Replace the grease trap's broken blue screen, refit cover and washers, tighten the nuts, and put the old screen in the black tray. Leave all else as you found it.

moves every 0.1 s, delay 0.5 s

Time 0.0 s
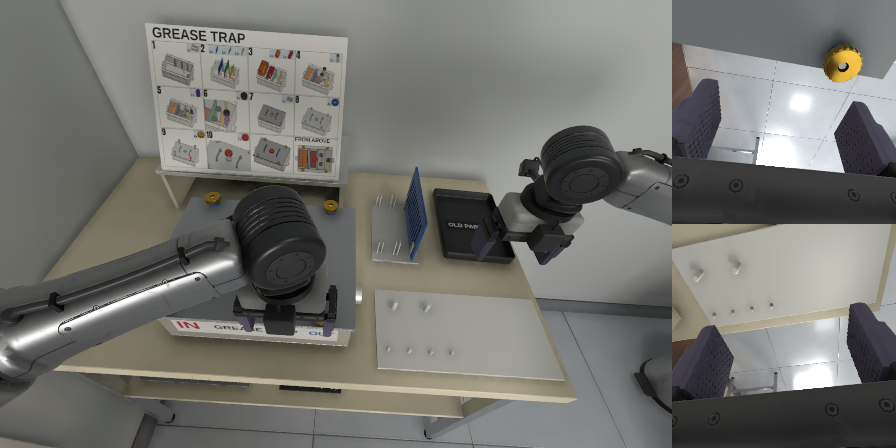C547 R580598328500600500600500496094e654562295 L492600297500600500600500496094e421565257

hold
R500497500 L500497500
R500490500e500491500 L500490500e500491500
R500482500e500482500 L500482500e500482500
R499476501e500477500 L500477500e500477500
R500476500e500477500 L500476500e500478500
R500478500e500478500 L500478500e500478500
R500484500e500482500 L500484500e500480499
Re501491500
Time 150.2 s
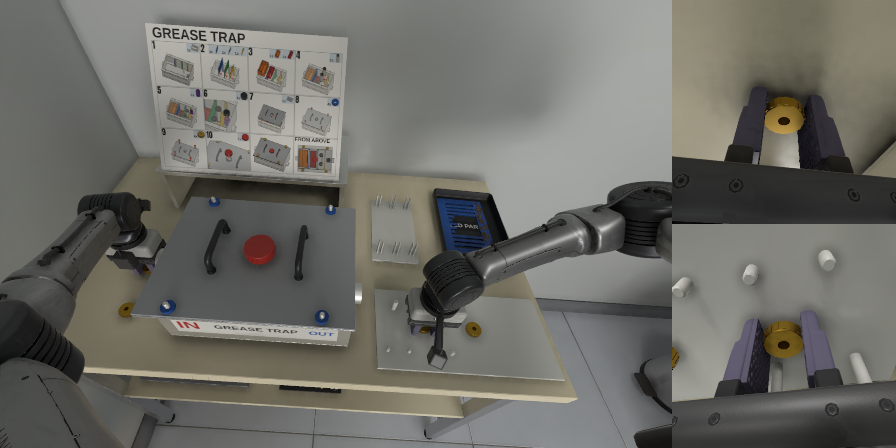C547 R555649317500600500400500504028e632581335 L405650348500600500600500496028e427579273

R499452501500488500500 L499444500500497500500
R500447501500481500500 L499440500500489500500
R500446500500474500500 L501443501500477500500
R499446499500469500500 L503446502500462499500
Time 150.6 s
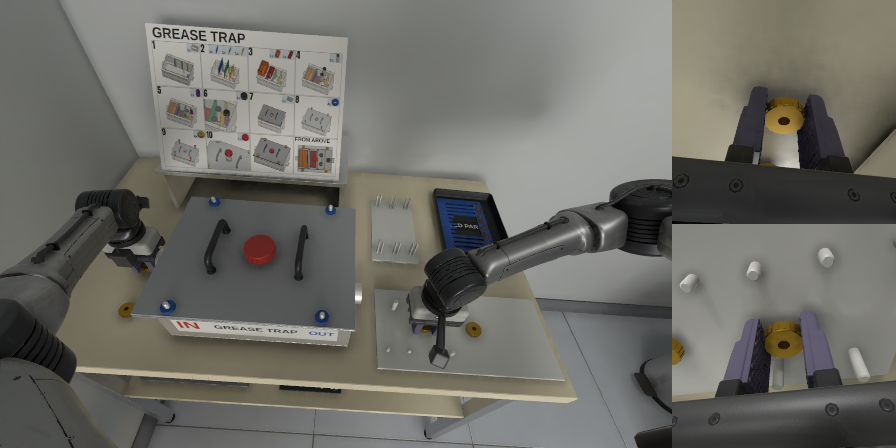C547 R555646317500600500400500504028e632580336 L405647348500600500600500496028e426577273

R493448498500467499500 L507453503500451499500e496481500
R482452495500465499500 L513460506499446500500
R470463492500464500500 L520470509499445500500
R458481488499464500500 L528484513500446500500
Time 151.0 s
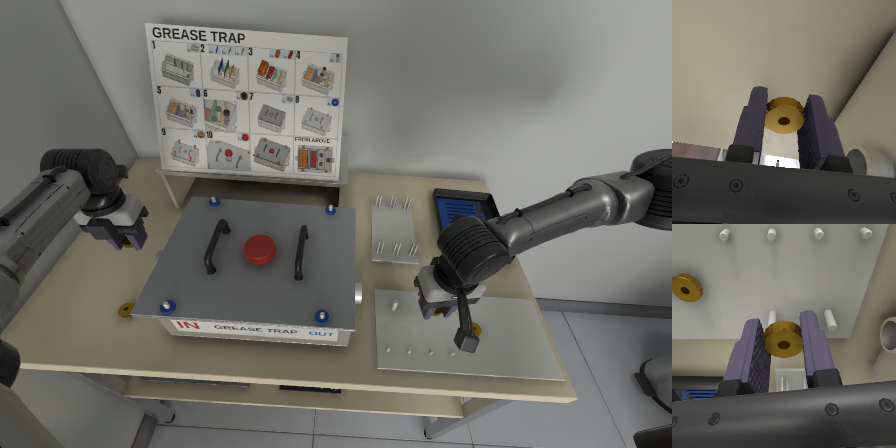C547 R555626317500600500402500481028e633568339 L405623348500600500600500508028e420568268

R450495486499464500500e444493498 L534495515500445500500
R446500485500464501500 L536499516500445500500
R447500486500465501500 L537500516500446500500
R448501485500468501500 L539501517500446500500e511506517
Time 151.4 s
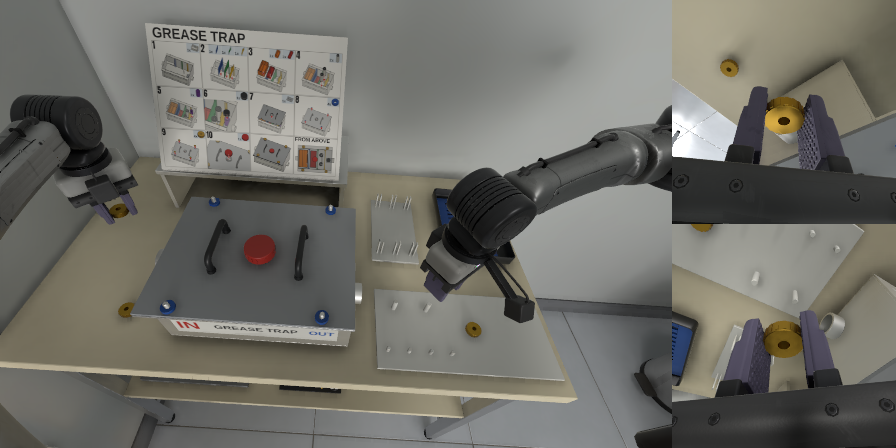C547 R550604316500600500423501436028e628552342 L409604350500600500570500572028e419560268

R450501486500472501500 L539500517500448500500e512505518
R455501488500477501500 L537500516501455500500e512505518
R464501491500483501500 L532500514501464500500e511504516
R476501493501490501500 L523500510500476500500
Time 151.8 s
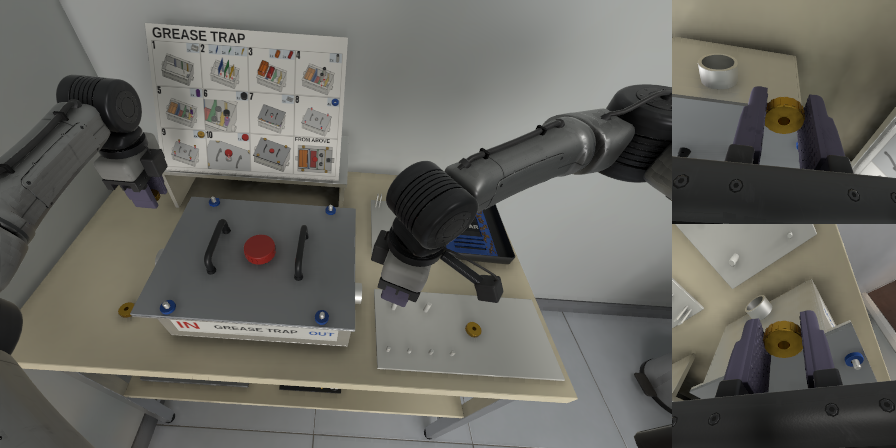C547 R529601311500600500466500406028e606548342 L424601356500600500496500600028e422561274

R486500496501495500500 L514500506500487499500
R494500499500498500500 L506500503500495499500
hold
hold
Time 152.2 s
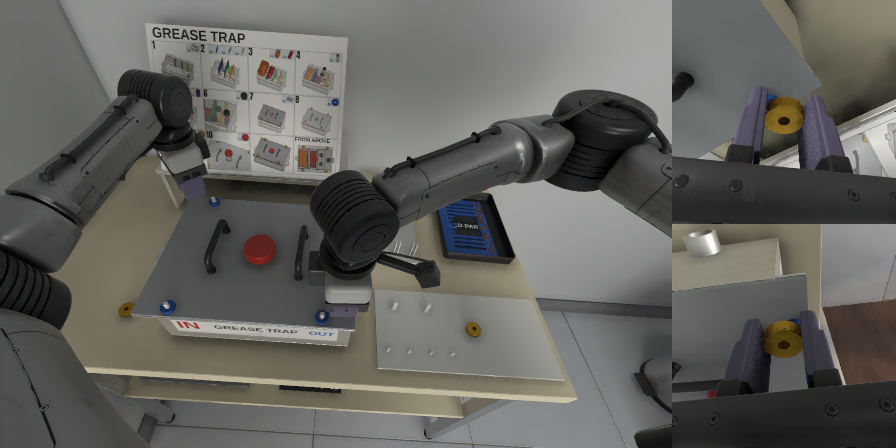C547 R508602305500600499505499400028e585549337 L440602362500600500432500574028e427564281

hold
hold
R500502500 L500502500
R500504500 L500504500
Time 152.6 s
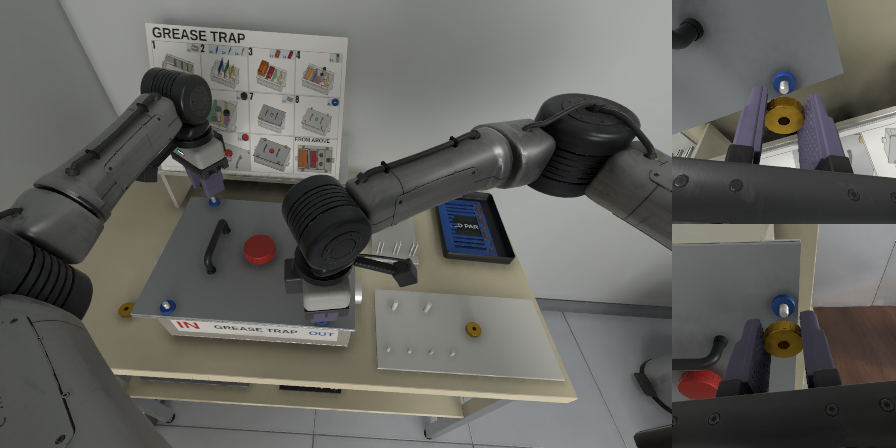C547 R503602304500600500512500401028e578549334 L445602365500600500421500561028e430565285

R500505500 L500506500
R500505500 L500505500
R500505500 L500505500
R500505500 L500505500
R500505500 L500505500
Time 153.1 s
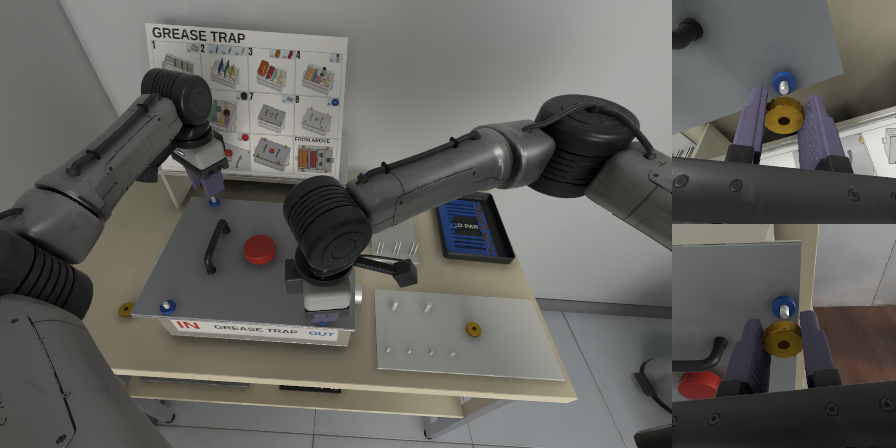C547 R503602304500600500512500401028e579549334 L445602365501600500421501561028e430565285

R500505500 L500505500
R500505500 L500505500500499501500
R500505500 L500505500
R500505500 L500505500500500500500
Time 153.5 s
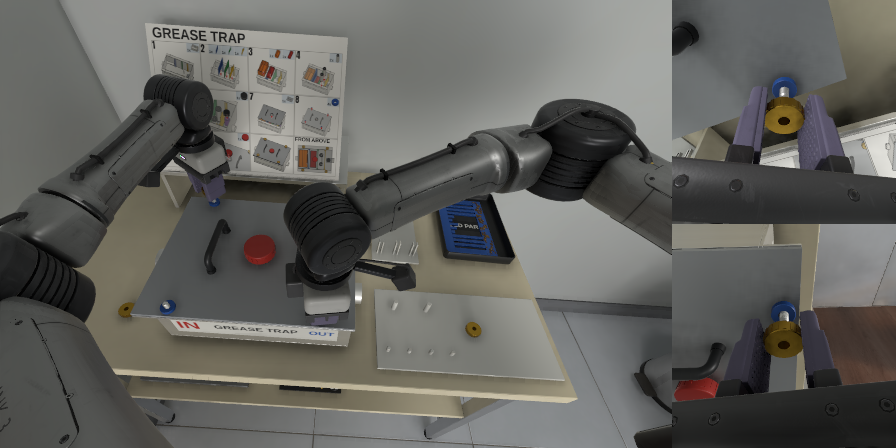C547 R503605304500600500512500401028e579551334 L445604365500600500421500561028e430566285

R500505500 L500505500
R500505500 L500504500
R500504500 L500504500
hold
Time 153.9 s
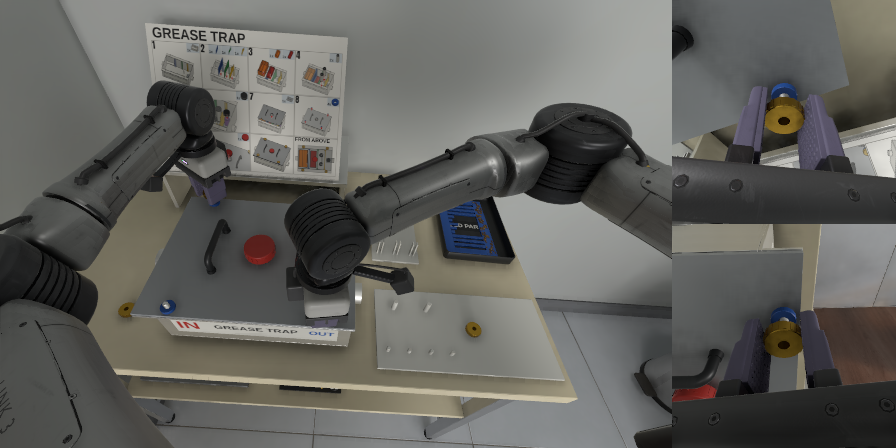C547 R503607304500600500512500401028e579552334 L445607365500600500420500560028e430567285

hold
R500501501500524500500 L500501500500524500500
R500501501500548500500 L500501500500548500500
R500501501500558500500e500503500 L500501500500558500500e498494499
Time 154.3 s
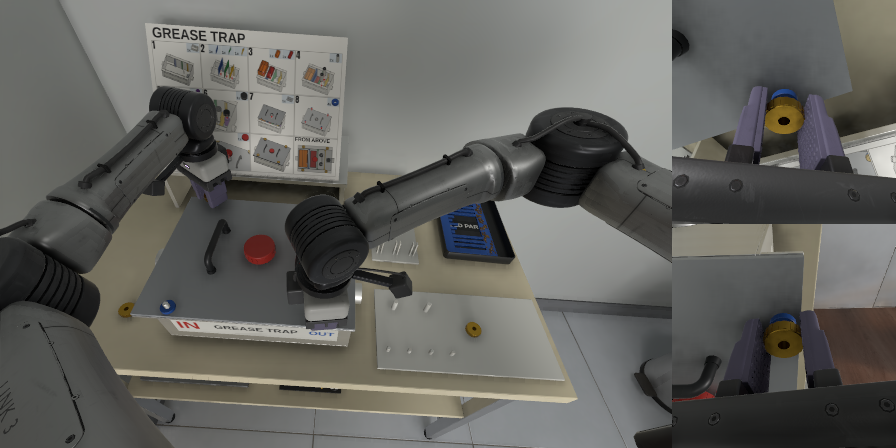C547 R503609304500600500512500401028e578553334 L445609365500600500420500561028e430568285

R500501501500558500500 L500501500500558500500
R500502501500559500500 L500501499500559500500
R500502501500560500500 L500501499500559500500
R500502501500560500500 L500501500500559500500
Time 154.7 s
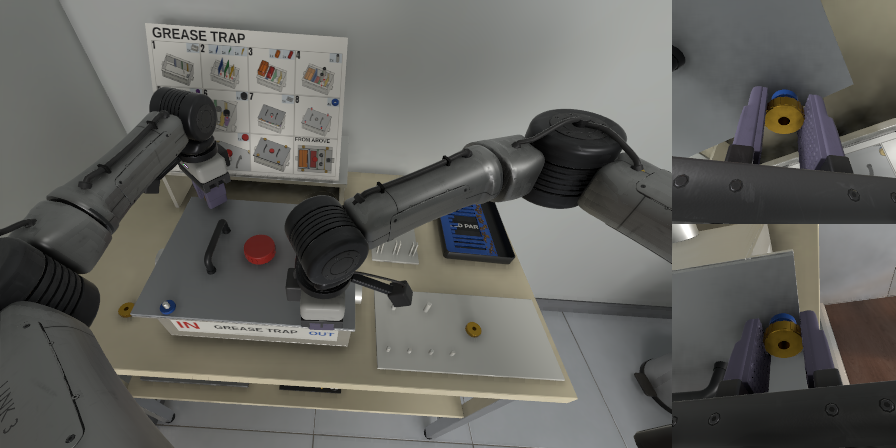C547 R503609304500600500489500401028e578554334 L445609365500600500437500577028e430568284

R500502501500559500500e501505500 L500501500500558500500e499494500
R500502501500559500500 L500501500500558500500
R500502501500559500500 L500501499500558500500
R500501501500559500500 L500501499500559500500
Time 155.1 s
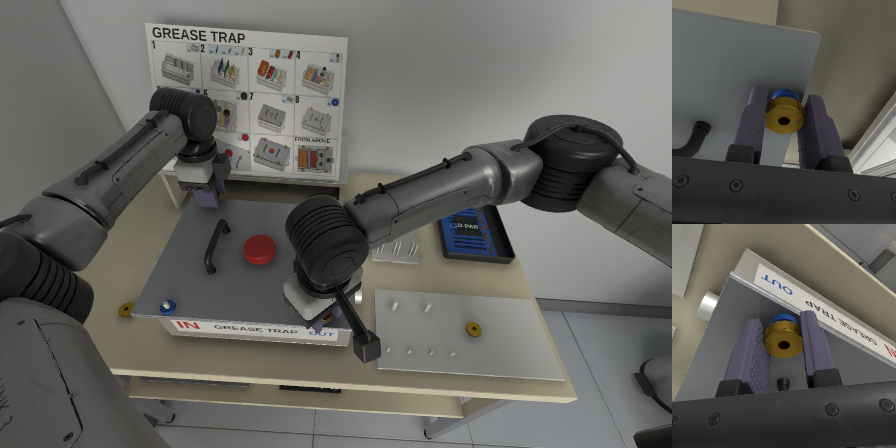C547 R503609304500600500418500443028e579555334 L445609365500600500518500598028e430566284

R500501501500559500500 L500501499500558500500
R500501501500560500500e501506499 L500501499500558500500e498495500
R500501501500559500500 L500501499500558500500
R500501501500559500500 L500501499500559500500
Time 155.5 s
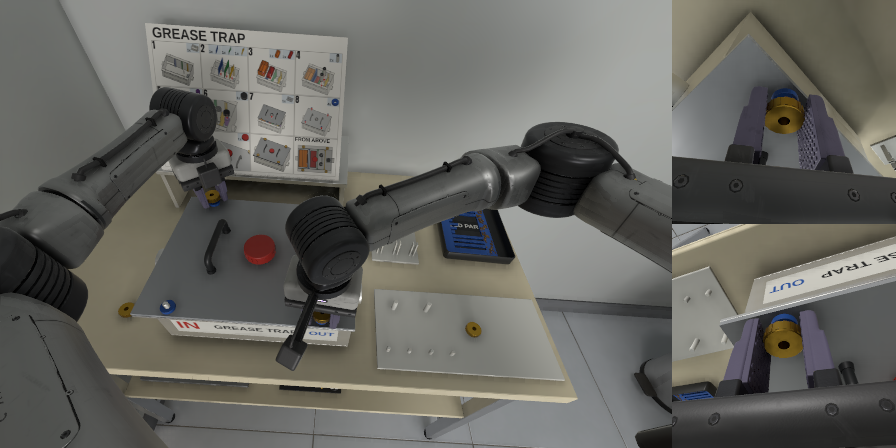C547 R503609304500600500403500526028e579558334 L445609365500600500586500551028e429564284

R500501501500560500500 L500501500500559500500
R500501501500559500500 L500501500500558500500e499495499
R500501501500559500500 L500501500500558500500
R500502501500560500500e501510498 L500501499500559500500
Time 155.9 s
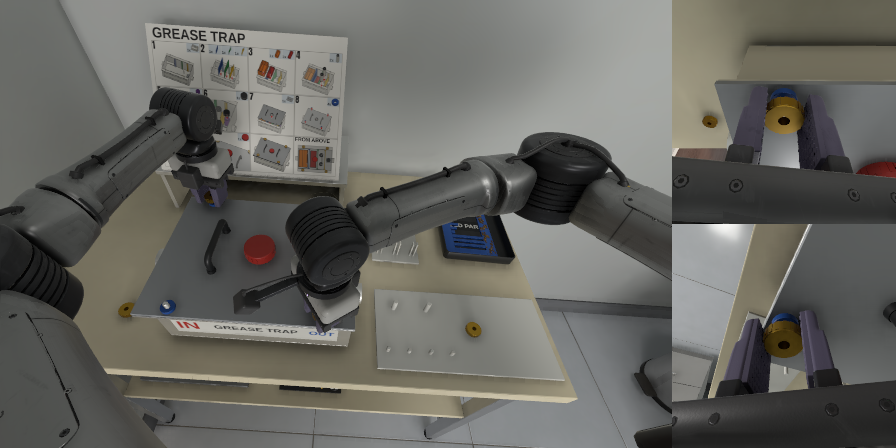C547 R503609304500600500457500590028e579561333 L445609365500600500595500468028e429563284

R500502501500559500500 L500501499500558500500
R500502501500559500500 L500501500500558500500
R500502501500559500500 L500501500500558500500
R500502501500559500500e501512497 L500501500500558500500e500496500
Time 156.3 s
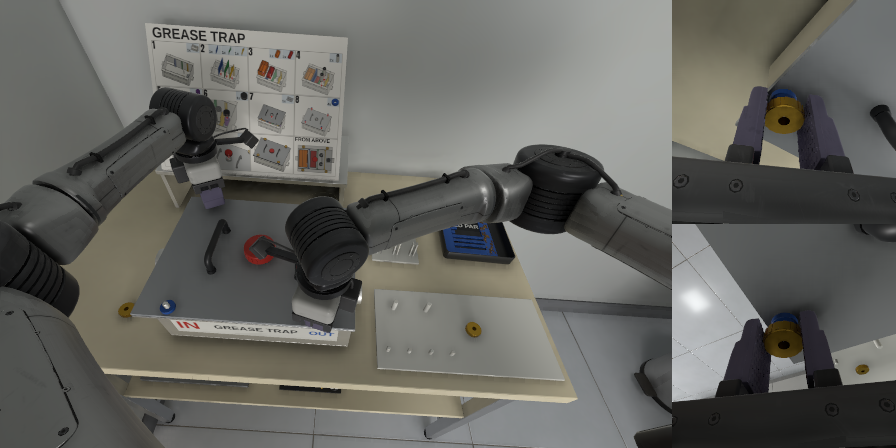C547 R503609304500600500540500592028e579565333 L445609365500600500537500407028e429561284

R500502501500559500500 L500501500500558500500
R500502501500559500500 L500501500500558500500
R500501501500555500500 L500501500500555500500
R500501501500535500500 L500501500500535500500
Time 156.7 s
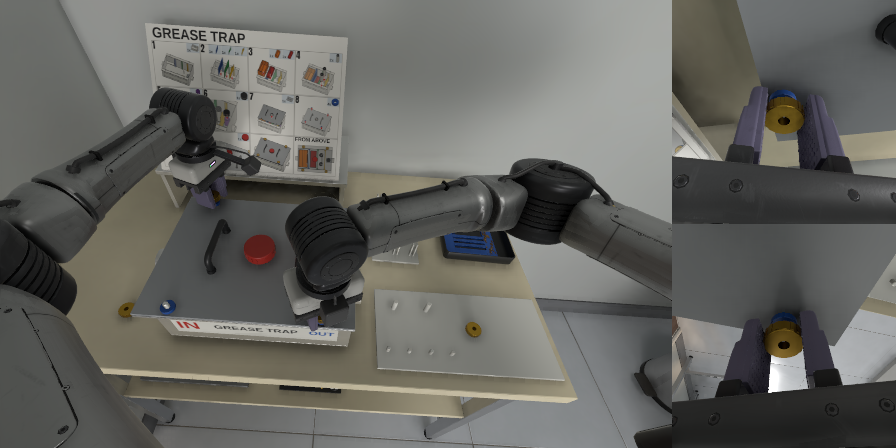C547 R503609304500600500596500528028e580570331 L445609365500600500453500412028e429561285

hold
R500501501500503500500 L500501500500502500500
hold
hold
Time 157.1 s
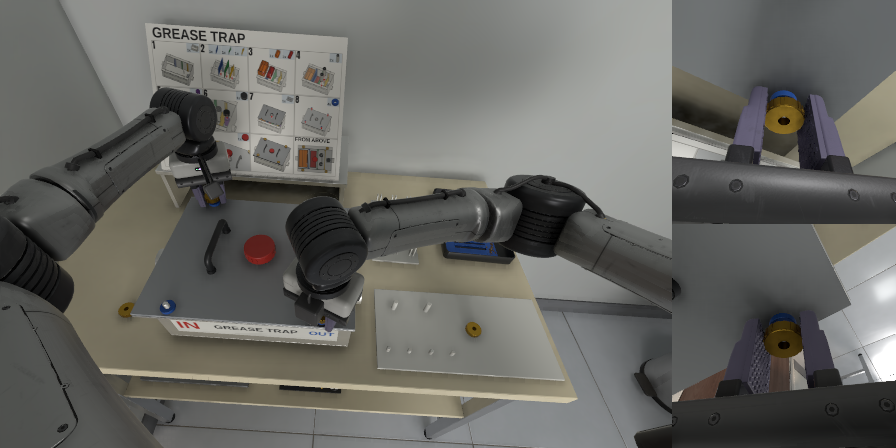C547 R503609304500600500584500446028e579575330 L445609365500600500403500478028e428559285

R500500500 L500500500500500500500
hold
hold
hold
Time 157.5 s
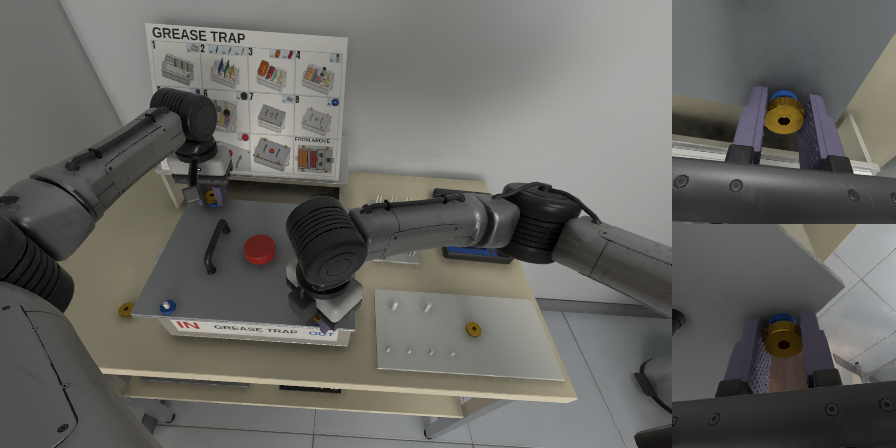C547 R503609304500600500571500430028e579578328 L445609365500600500400500499028e429559285

R500500500500500500510 L500500500500500500510
R500500500500500500509 L500500500500500500508
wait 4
R500500500500498500500 L500500500500498500500
R500501500500480500500 L500500500500479500500
R500501501500458500500 L500501500500457500500
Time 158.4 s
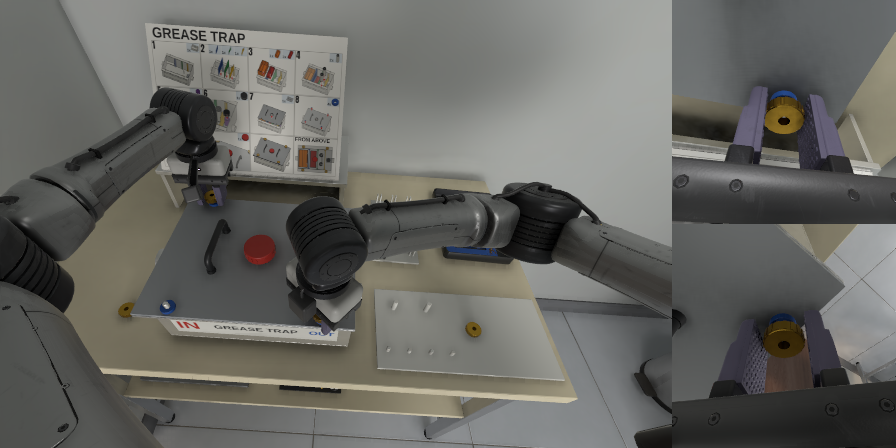C547 R503609304500600500571500430037e579578328 L445609365500600500400500499031e428560285

R500501501500445500500 L500501500500445500500
R500500501500442500500 L500500500500442500500e500501500
R501500500500441500500 L500500500500440500500
R500499500500441500500e500484505 L500500500500441500500
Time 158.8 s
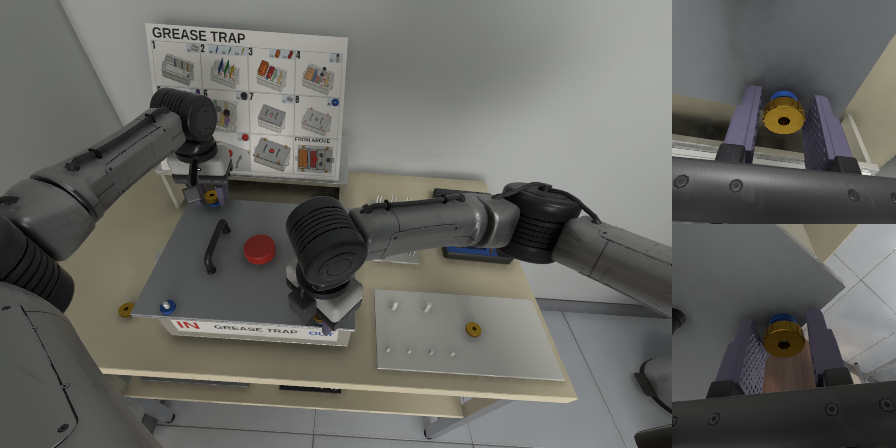C547 R503609304500600500574500433037e579578328 L445609365500600500400500494036e428560285

R500500500500441500500 L500500500500441500500
R500500500500441500500 L500500500500441500500
R500500500500442500500 L500500500500441500500e500501500
R500500500500442500500 L501500500500441500500
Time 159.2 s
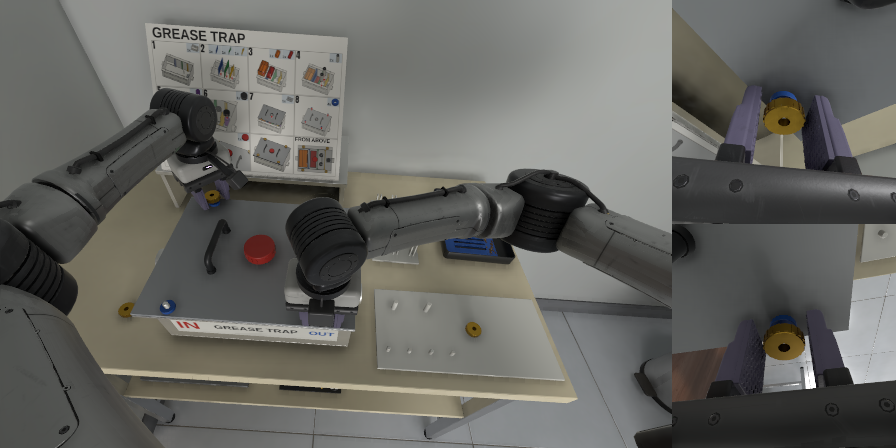C547 R503610304500600500600500507037e580573330 L445609365500600500435500424036e429561285

R500500500500441500500 L500499500500441500500
R500500500500441500500 L500500500500441500500
R500499500500441500500e499488502 L500500500500441500500
R500499500500442500500 L500500500500441500500e501502501
